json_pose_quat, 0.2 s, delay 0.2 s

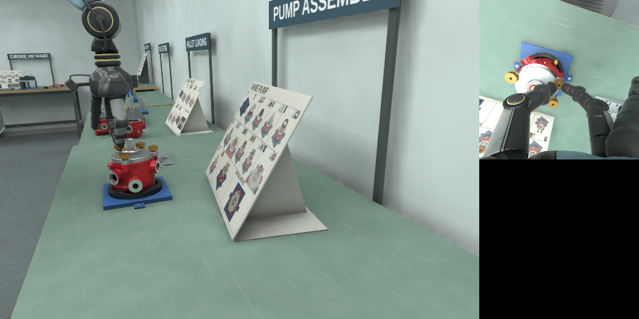R 468 -123 144, 0 0 -100, -11 99 0, 8, tips 0 -16 176, 30 126 155, 0 15 178, -30 126 155. Base. Camera 378 -1063 338, 40 87 -28, 91 -42 -2
{"arm": {"position": [0.468, -0.123, 0.144], "rotation": [0.002, -0.056, 0.998, -0.002], "gripper": 0.008, "thumb": [0.000, -0.016, 0.176], "index": [0.030, 0.126, 0.155], "middle": [0.000, 0.015, 0.178], "ring": [-0.030, 0.126, 0.155]}, "base": [0.000, 0.000, 0.000]}

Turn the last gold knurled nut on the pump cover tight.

{"arm": {"position": [0.468, -0.124, 0.137], "rotation": [0.003, 0.035, 0.999, -0.002], "thumb": [0.000, -0.017, 0.177], "index": [0.030, 0.126, 0.156], "middle": [0.000, 0.014, 0.178], "ring": [-0.030, 0.125, 0.156]}}
